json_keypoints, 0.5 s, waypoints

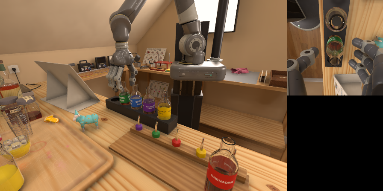R 308 -320 159, 0 -1 -100, 91 -42 0, 86, tips 0 -52 176, 30 47 178, 0 58 178, -30 49 178. Base. Camera 947 -42 373, -89 -25 -37, -26 97 -3
{"arm": {"points": [307.8, -318.8, 279.4, 259.7, -297.2, 159.3, 355.9, -342.0, 159.6], "thumb": [0.0, -51.8, 176.3], "index": [30.3, 47.2, 177.9], "middle": [0.0, 57.6, 178.2], "ring": [-30.3, 48.6, 178.3]}, "base": [0.0, 0.0, 0.000]}

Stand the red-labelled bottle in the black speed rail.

{"arm": {"points": [378.4, -246.1, 328.8, 331.7, -225.0, 209.0, 424.2, -267.2, 208.6], "thumb": [0.0, -53.6, 176.2], "index": [30.3, 51.5, 177.5], "middle": [0.0, 52.0, 177.9], "ring": [-30.3, 51.0, 178.3]}, "base": [0.1, 0.0, 0.000]}
